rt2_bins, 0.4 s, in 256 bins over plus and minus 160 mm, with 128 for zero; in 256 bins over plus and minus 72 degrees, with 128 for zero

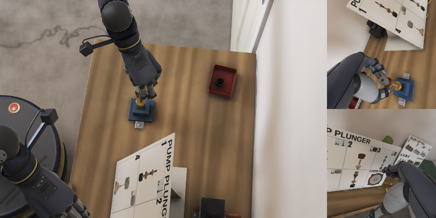R 622 -8 312, 0 0 -100, 100 0 0, 96, tips 15 -12 123, 21 106 124, 4 106 125, -13 107 122, -28 104 102. L 511 343 146, 0 1 -100, -97 25 1, 25, tips 15 -27 124, 24 -67 126, 6 -67 125, -10 -40 63, -22 -39 56. Base. Camera 927 -73 1360, -25 31 -92, 77 64 1

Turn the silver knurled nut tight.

0 128 128 128 128 128 128 0 128 128 128 128 128 128 128 128 128 128 128 128 128 128 128 129 127 128 128 128 202 203 128 124 127 128 132 127 128 130 127 128 128 129 129 128 130 128 128 128
